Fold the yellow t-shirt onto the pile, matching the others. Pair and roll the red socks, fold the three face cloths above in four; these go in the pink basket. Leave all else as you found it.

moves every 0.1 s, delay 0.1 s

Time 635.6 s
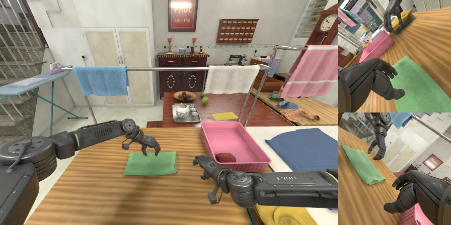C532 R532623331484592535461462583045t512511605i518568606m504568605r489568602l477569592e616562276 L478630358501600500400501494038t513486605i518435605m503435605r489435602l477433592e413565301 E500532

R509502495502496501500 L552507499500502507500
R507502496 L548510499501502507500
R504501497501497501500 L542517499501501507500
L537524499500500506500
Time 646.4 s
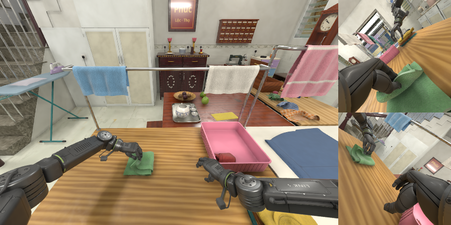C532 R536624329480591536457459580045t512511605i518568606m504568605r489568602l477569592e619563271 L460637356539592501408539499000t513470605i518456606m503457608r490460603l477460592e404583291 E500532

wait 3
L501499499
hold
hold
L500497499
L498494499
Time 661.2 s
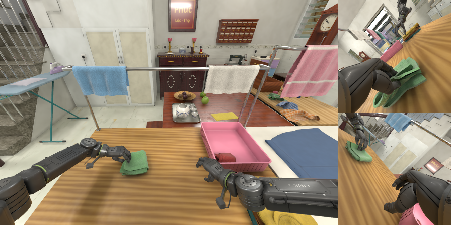C532 R536624329480591536457459580045t512511605i518568606m504568605r489568602l477569592e619563271 L443641355542591506410542487004t514467603i520450607m503449607r490456601l477459592e397585284 E500532

L500500499t503476488i497519492m501511494r500499500l499498501
Lt500494497i498504497m501500497r499491501l497489502
L501501499t499516501i498487499m501490498r499481502l498478501
L501501499500499500500t499524502i499486499m501487499r500479501l500477500
L501501499t500526501i499481498m500485499
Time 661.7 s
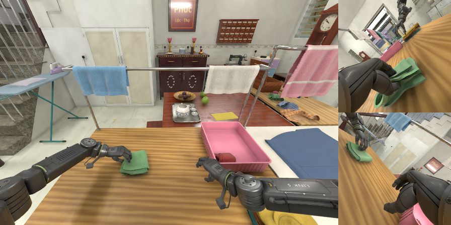C532 R536624329480591536457459580045t512511605i518568606m504568605r489568602l477569592e619563271 L443641355542591506410542487016t513472603i518444606m503444605r489443603l474444594e397585284 E500532

L501501499t500515500i500489499m500490500r500491499l501492499
Lt500504500i500495500l502495499
L501501499m500499500r500498500
hold
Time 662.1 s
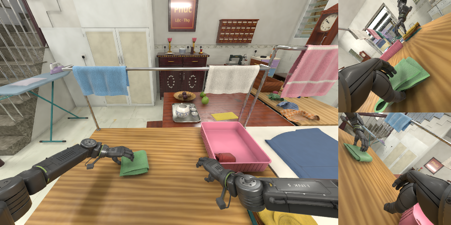C532 R536624329480591536457459580045t512511605i518568606m504568605r489568602l477569592e619563271 L444642355541591507410542486048t513491604i517430605m504431605r489431602l476431592e397585283 E500532

L501501500500500501500t500499500i500501500
hold
hold
L501501499
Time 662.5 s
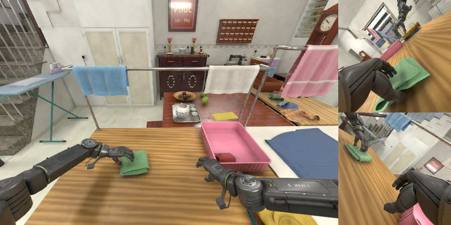C532 R536624329480591536457459580045t512511605i518568606m504568605r489568602l477569592e619563271 L444642355541591507410541486046t512490604i517431605m504431605r490431602l477430592e397585284 E500532

L501501499499499500500
hold
hold
L500500499
hold
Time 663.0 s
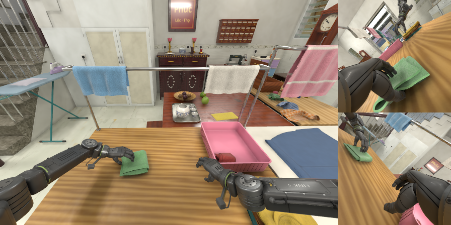C532 R536624329480591536457459580045t512511605i518568606m504568605r489568602l477569592e619563271 L444643355541591506410541485046t512490604i517431605m504431605r490431602l477430592e398586284 E500532

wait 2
L501500499500500501500
L501500499500500503500
L502500500500500505500
L502500500500500508500
L502501500499500509500
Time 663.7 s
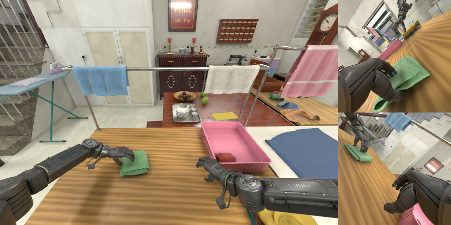C532 R536624329480591536457459580045t512511605i518568606m504568605r489568602l477569592e619563271 L444643355539592506409539485046t512490604i517431605m504431605r490431602l477430592e397585284 E500532

L502501499499500510500
L502501499499500511500
L502501499499500511500
L502500500499500510500
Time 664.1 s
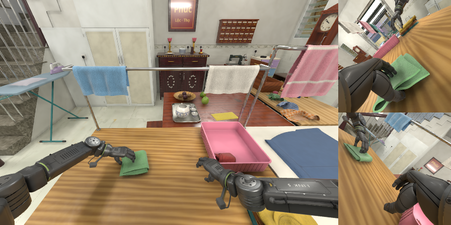C532 R536624329480591536457459580045t512511605i518568606m504568605r489568602l477569592e619563271 L444644356529596505406530485046t512490604i517431605m504431605r490431602l477430592e397583285 E500532

L502501500499500508500
L502500500499500506500
hold
L501500499
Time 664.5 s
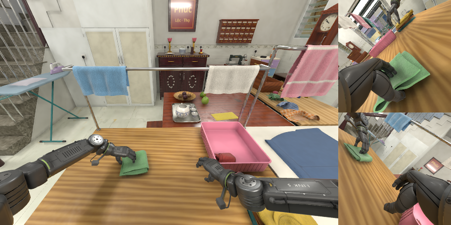C532 R536624329480591536457459580045t512511605i518568606m504568605r489568602l477569592e619563271 L445644356520598504403520484046t512490604i517431605m504432605r490431602l477430592e397581286 E500532

hold
hold
L500501499500500501500i501500500m500499501
hold
L500502498500500502500
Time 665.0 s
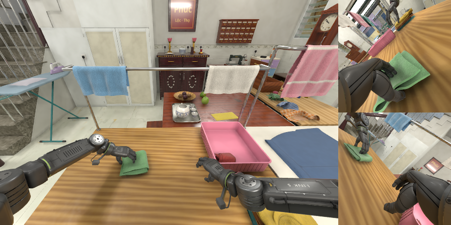C532 R536624329480591536457459580045t512511605i518568606m504568605r489568602l477569592e619563271 L445644356518598503403519484046t512490604i518432605m504432605r490431602l477430592e397580286 E500532

L500502498
Lm499499500
L500502499
hold
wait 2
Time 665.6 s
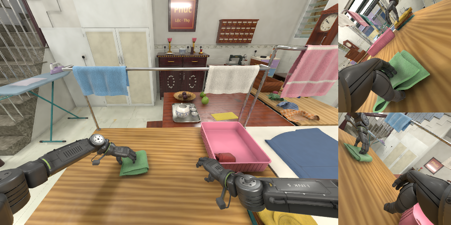C532 R536624329480591536457459580045t512511605i518568606m504568605r489568602l477569592e619563271 L445645356517598504403517484046t512490604i518431605m503432605r490431602l477430592e397580286 E500532

L501502499t500495500i500505500m500505500r500505500l500503500
L502503499500500499500
L503503499500500498500t500495500i500505500r500505500l500503500
L503503499500500497500t500496500i500505500m500505500r500505500l500503500
L503503499500500497500t500496500i500505500r500505500l500503500
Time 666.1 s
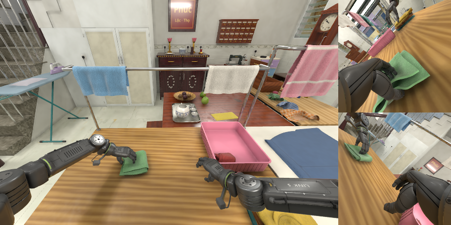C532 R536624329480591536457459580045t512511605i518568606m504568605r489568602l477569592e619563271 L445645356519598504403519484038t513486604i518435605m503435605r490435602l477433592e397581286 E500532

L503503499500500496500t500496500i500505500m500504500r500505500l500503500
L503503499500500495500t500496500i500505500m500504500r500506500l500503500
L504503499501500495500t500496500i500505500m500504500r500506500l500503500
L504503499501501494500t500495500i500505500m500504501r500506500l500503500
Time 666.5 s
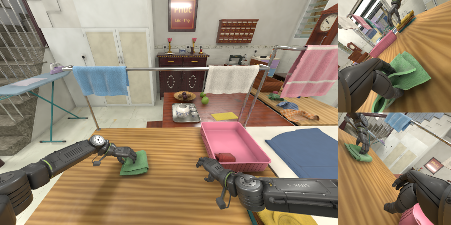C532 R536624329480591536457459580045t512511605i518568606m504568605r489568602l477569592e619563271 L446645356523597504404524484031t513483605i517439605m503439605r489440603l477437592e398582286 E500532

L504503499501501493500t500495500i500506500m500504501r500506499l500503500
L503503499501500491500t500494500i500506500m500504501r500507499l500504500
L503504499501500489500t500494500i500506500m500505500r500506499l500504500
L503504499502500486500t500494500i500507500m500505500r500506500l500504500
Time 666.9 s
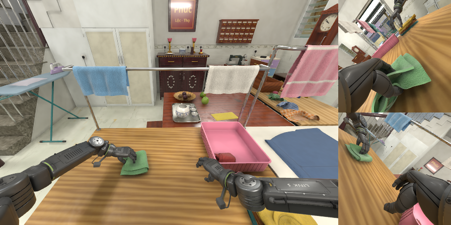C532 R536624329480591536457459580045t512511605i518568606m504568605r489568602l477569592e619563271 L448645356531595505406531485022t513479605i517444606m503444605r489447602l477441592e399584286 E500532

L502504499503500483500t500494500i500507500m500506500r500505500l500505500
L502504499503500484500t500493499i500508499r500506500l500506500
L501504499502500488500t500498500i500509499m500506500r500507499l500506500
Lt500499499i500505498m500507499r500507499l500506500
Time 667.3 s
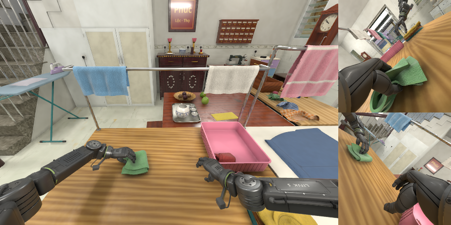C532 R536624329480591536457459580045t512511605i518568606m504568605r489568602l477569592e619563271 L449644357546589508412546486015t512475605i518448607m503448606r489451603l477447592e401589285 E500532

L501503499m500508499r501507499l500506500
Li500504498m501506498r501508499l500506500
Lt501485496i500512497m501505497r501505499l500506499
Lt503473490i499518494m501508495
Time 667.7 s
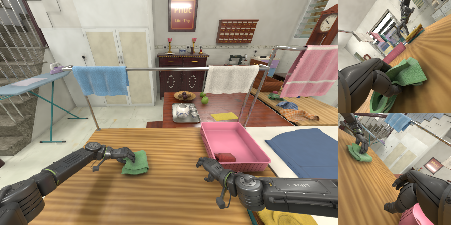C532 R536624330480591536457459580045t512511605i518568606m504568605r489568602l477569592e619563271 L449644357549587508414550487014t513477605i518449606m503452607r489456604l477455592e401590285 E500532

Lt504465484i498522491m501510494r501507496
hold
hold
Lm500510495
Lm500511495
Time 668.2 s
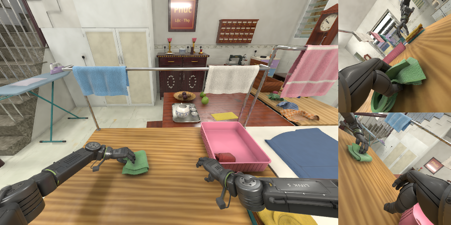C532 R536624329480591536457459580045t512511605i518568606m504568605r489568602l477569592e619563271 L449644357549587508414550487010t513474604i520451606m504452606r489456603l477458591e402591285 E500532

Lt503467484
L500502498i496521491l500501500
L501500498499500501500
L502496499499500502500
L504492499499500503500e497499498
L504489499499499504500i497521490m500511495
L505487499499499504500t504466484m500511495
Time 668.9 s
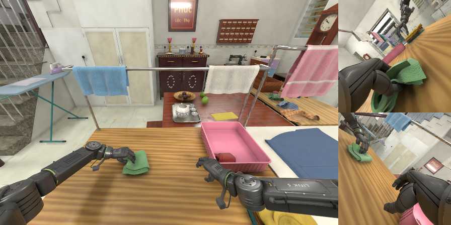C532 R536624329480591536457459580045t512511605i518568606m504568605r489568602l477569592e619563271 L449644356548587508414549487009t513474604i519452607m504452606r489457603l477459591e401590284 E500532

L504485500499499504500
L505484500499500504500i498522490m500511495
L504486500499500503500l500501500
L504488500499500503500
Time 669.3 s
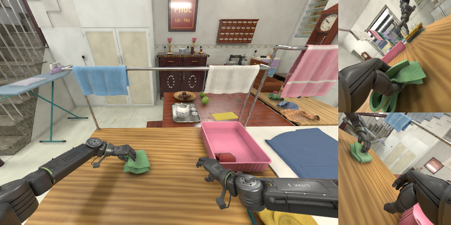C532 R536624329480591536457459580045t512511605i518568606m504568605r489568602l477569592e619563271 L451640357544590507412544485009t513474604i518451606m504453606r489457602l477459591e399588284 E500532

L502491500m501511495
hold
hold
hold
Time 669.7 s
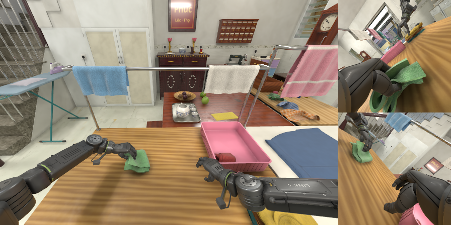C532 R536624329480591536457459580045t512511605i518568606m504568605r489568602l477569592e619563270 L451637357542591506411542485009t513474604i517452606m505453606r489458602l477460591e398586284 E500532

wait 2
Le503505499
Le504509498
R502496500 L502496499500499500500
R505490502 L505490499500498499500
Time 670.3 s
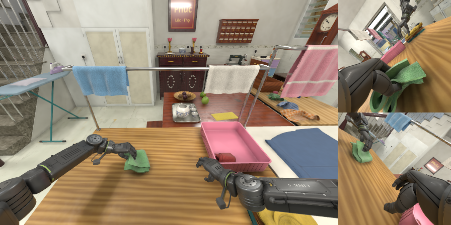C532 R536624329480591536457459580045t512511605i518568606m504568605r489568602l477569592e619563270 L452637357542591506410542485009t513474604i517452606m505453606r489458602l477460591e398587283 E500532

R511481506 L510481499501496498500
R516472509499500499500 L515472500501495497500
R520467512 L520465500502492496500
R522464514498500499500 L523462501502490495500
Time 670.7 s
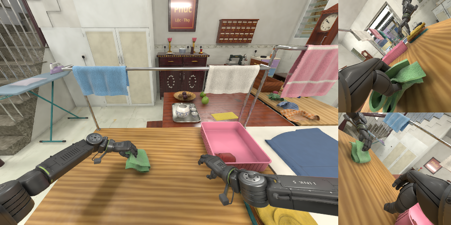C532 R538620331480591536457459581045t512511605i518568606m504568605r489568602l477569592e621560268 L454632357543590508412543483009t513474604i517452607m505453606r489458602l477460591e397587282 E500532

R522464515499500499500 L524462501502487495500m499511494
R522464516499500499500 L525463502502483496500i499523490
R522465516499500499500 L526463503502480496500t505466484
R522466516499500499500e504489487 L526464503502478496500
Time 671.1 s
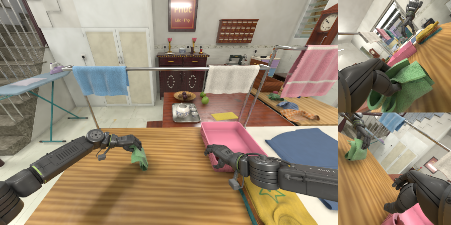C532 R545609335482592534456461581045t512511605i518568606m504568605r489568602l477569592e623554262 L461621358545588515416547473009t512474604i517451607m504453606r489458602l477460591e393584280 E500532

R522468516499500499500e504492488 L528464504502478496500m501512494
R521470516499500499500 L528465504502478496500e494464508
R518473515 L528468505502479497500e498451514
R515478513499500500500e500494498 L524473503502482497500e502447516
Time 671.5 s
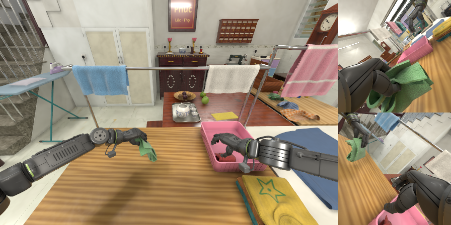C532 R552599341483593533456463582045t512511605i518568606m504568605r489568602l477569592e625550259 L469610360542587527426550455009t510474604i517452607m504453606r489457602l477460591e390577280 E500532

R512483510e500498499 L521478501502486497500e505461514
R510486508499500500500 L520480500501489497500e506489509
R511485509499500499500 L523480501501487498500t507465484e510518507
R512483510 L527477505501483498500e517534510
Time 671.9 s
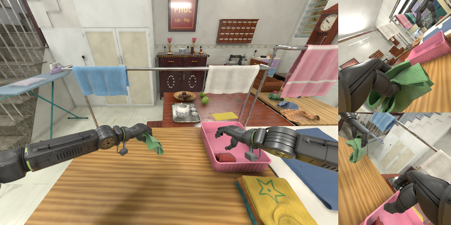C532 R556593345483593532456464582045t512511605i518568606m504568605r489568602l477569592e625549258 L476603361538585535436552444009t509474604i517452607m504453606r489457603l477460591e390565284 E500532

R514481512499501499500 L531473508501479498500i499523490e525534516
R515480513 L534471511502476498500
R515480514499500499500 L537471511502475498500t508465483m500513494
R514481514499500499500 L538472511502475498500t508464483
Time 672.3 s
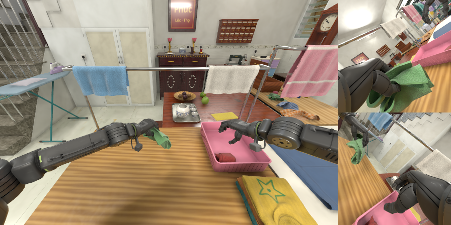C532 R560588348484594530456465583045t512511605i518568606m504568605r489568602l477569592e625547258 L486596364532585541447552433009t508474604i517453607m504452607r489456603l477460591e397574288 E500532

R513482514 L539473511502476499500
R512483514499500499500 L539475511502477499500
R512484514 L540476512501479499500e559498530
R512485515499500499500 L541478513501481500500i498522490e560493527
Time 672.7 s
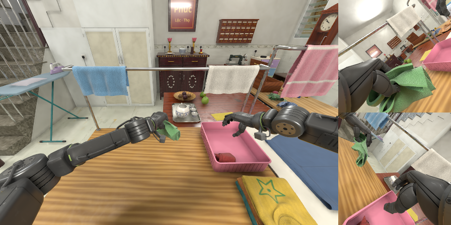C532 R564583353484594529455467583045t512511605i518568606m504568605r489568602l477569592e624545259 L497588368522584550466554423009t507474604i517454607m503453607r488456603l477460591e411578297 E500532

R511486515 L541480514500482500500e562489524
R511487516499500499500 L542481515500483500500t510463483i498522490m501514493e564487520
R509489514 L537484514500485500500
R507491512 L531487512501487500500l500501500
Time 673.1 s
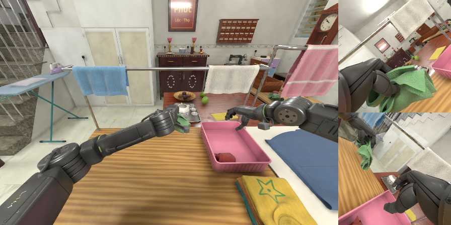C532 R568579358485595528455468583045t512511605i518568606m504568605r489568602l477569592e622543261 L509582373512584553482554418008t506475604i519455606m502453607r488456603l477460591e430576305 E500532

R504493507 L521491508
L511494503501495500500
hold
R499499500 L500499499
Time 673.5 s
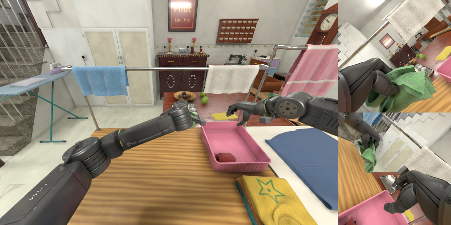C532 R570576361485595528455469584045t512511605i518568606m504568605r489568602l477569592e621542263 L517579376506584554491554417008t505475604i518455606m500453607r488456603l477460592e442573307 E500532

Lt511462483
hold
R499499499
hold
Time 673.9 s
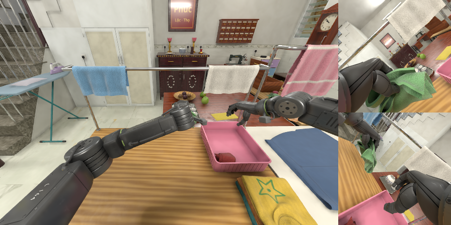C532 R570576362485595528455469584045t512511605i518568606m504568605r489568602l477569592e621542263 L518579376505584554492554417008t505475605i518455606m500453607r488456603l477460592e443573308 E500532

Li497521490
R498499498 L498499499
hold
hold
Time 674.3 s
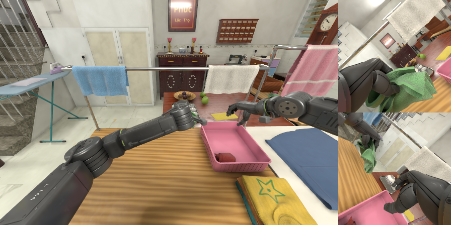C532 R570576361485595528455469584045t512511605i518568606m504568605r489568602l477569592e621542263 L518579376505584554492554417008t506475605i519455606m500453607r488456603l477460592e443573308 E500532

L498499499
hold
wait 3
B500497500
B500490500
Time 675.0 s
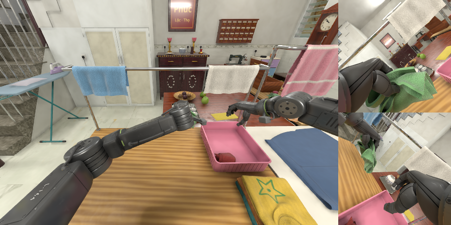C532 R570576361485595528455469584045t512511605i518568606m504568605r489568602l477569592e621542263 L517579376506584554492554417008t506475605i519455606m500453607r488456603l477460592e443573308 E500532

B501479500
B502467500
R504500499 B502457501
B502449501
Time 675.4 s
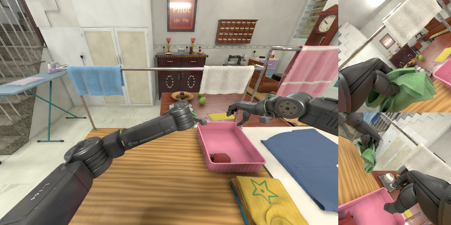C532 R571576361486595528455469584045t512511605i518568606m504568605r489568602l477569592e620542263 L518579376506584554492555417008t506475605i519455606m500453607r488456603l477460592e442573308 E500532

B503444500
B503441500
B503440500
B503441501
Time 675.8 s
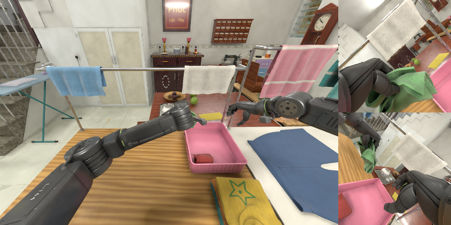C532 R570576361485595528455469584045t512511605i518568606m504568605r489568602l477569592e618542263 L518579376505584554492554417008t506475605i519455606m500453607r488456603l477460592e440573307 E500532

B503445501
B502451500
B502460500
B501469500
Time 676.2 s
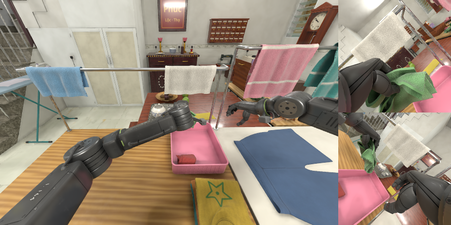C532 R570576361485595528455469584045t512511605i518568606m504568605r489568602l477569592e618542263 L517579376505584554492554417008t506475605i519455606m500453607r488456603l477460592e439573307 E500532

B501480500
hold
hold
hold
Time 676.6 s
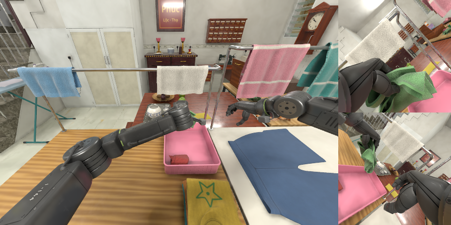C532 R569576361485595528455469584045t512511605i518568606m504568605r489568602l477569592e619542264 L516579376505584554492554417008t506475605i519455606m500453607r488456603l477460592e441573307 E500532

hold
hold
hold
hold
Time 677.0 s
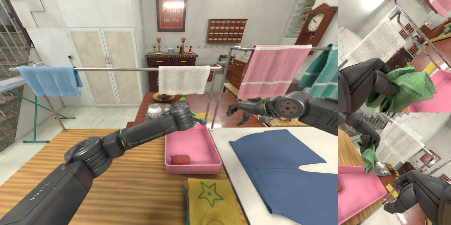C532 R570576361485595528455469584045t512511605i518568606m504568605r489568602l477569592e621542263 L518579376506584554492554417008t506475605i519455606m500453607r488456603l477460592e443573308 E500532

hold
hold
hold
R500502499 L500502499
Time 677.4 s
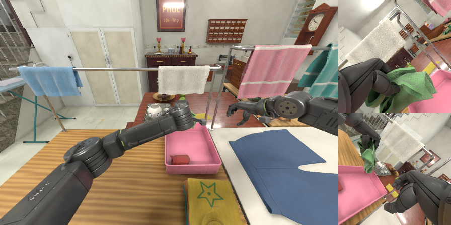C532 R570576361486595528455469584045t512511605i518568606m504568605r489568602l477569592e621542263 L517579376506584554492554417008t506475605i519455606m500453607r488456603l477460592e443573308 E500532

R500508499e499509502 L500508499e501509500
R499517499e499518502 L499517499e501518500
R498527499e499526502 L499527499e501527500
R498534499e500531502 L498534499e501533499
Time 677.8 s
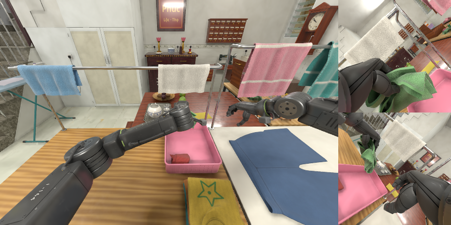C532 R570577362485595528455469584045t512511605i518568606m504568605r489568602l477569592e621541263 L518579376506584554492554417008t506475605i519455606m500453607r488456603l477460592e443572308 E500532

R499532498e500530501 L499532499e501531499
R499529498e500528501 L499529498e501529500
R499527498e499528501 L499527498e501528500
R499528499e499529502 L499528498e501529500
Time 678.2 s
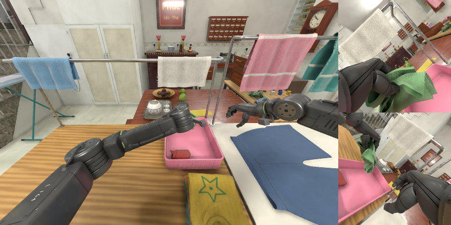C532 R570578361485595528455469584045t512511605i518568606m504568605r489568602l477569592e621541263 L518581376506584554492554417008t506475605i519455606m500453607r488456603l477460592e443573307 E500532

R499527499e499529502 L499527499e501529500
R499526499e499528502 L499526499e501528500
R499522499e499527501 L499522499e501526501
R499515498e499520501 L499515499e501519501
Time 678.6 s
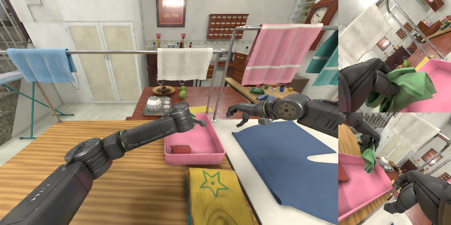C532 R570578361485595528455469584045t512511605i518568606m504568605r489568602l477569592e621541263 L518581376505584554492554417008t506475605i519455606m500453607r488456603l477460592e443573307 E500532

hold
hold
hold
hold
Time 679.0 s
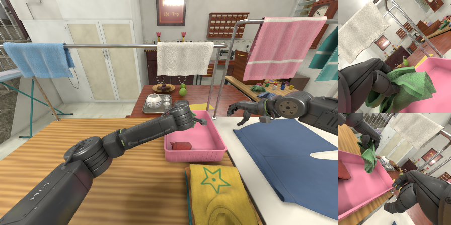C532 R570576361485595528455469584045t512511605i518568606m504568605r489568602l477569592e621542263 L518579376505584554492554417008t506475605i519455606m500453607r488456603l477460592e443572308 E500532

hold
hold
L501501503
L504502508
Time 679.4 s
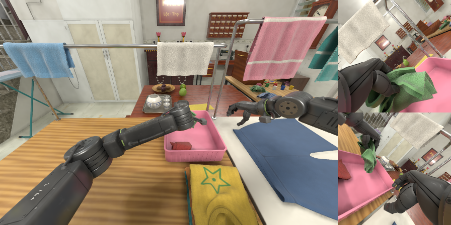C532 R570576361485595528455469584045t512511605i518568606m504568605r489568602l477569592e621542263 L518579376506584554492554417008t506475605i519455606m500453607r488456603l477460592e443573308 E500532

L508505516
L511507522500499500500
L512510526
L512512527
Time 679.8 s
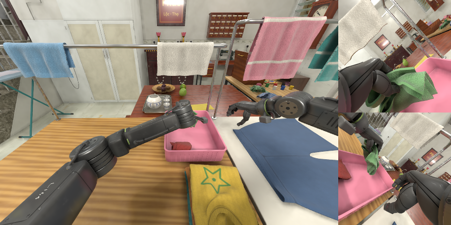C532 R570576361485595528455469584045t512511605i518568606m504568605r489568602l477569592e621542263 L520581382505584554492554416008t506475605i519456606m500453607r488456603l477460592e446572308 E500532

L510514527501499500500
L509515526e524493499
L508517526501499500500e525489499
L508518525e527487499
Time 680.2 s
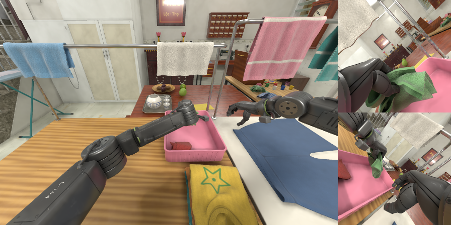C532 R570576361486595528455469584045t512511605i518568606m504568605r489568602l477569592e621542263 L524585390504584554492554416008t506475605i519456606m500453607r488456603l477460592e454572308 E500532

L507520525501498499500e529488496
R499499499 L505520524e531490495
L504519520e531493494
L502514515e526495494
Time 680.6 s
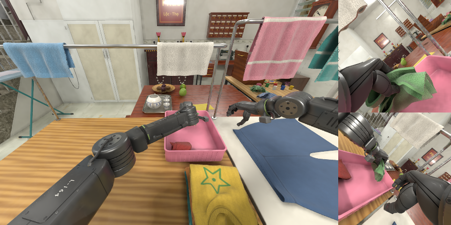C532 R570576361485595528455469584045t512511605i518568606m504568605r489568602l477569592e621542263 L526592398504584554494554416008t505475605i519456606m500453607r488456603l477460592e462568307 E500532

L500509509
hold
hold
hold
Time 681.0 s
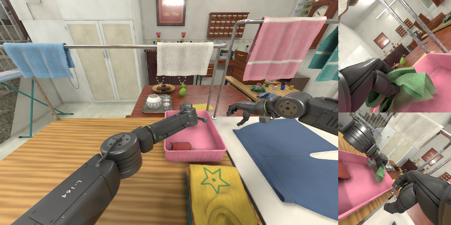C532 R570576361485595528455469584045t512511605i518568606m504568605r489568602l477569592e621542263 L527595402504584554494555416008t505475605i519456606m500453607r488456603l477460592e468567306 E500532

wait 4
L499498498
hold
hold
L498499502
L498500506
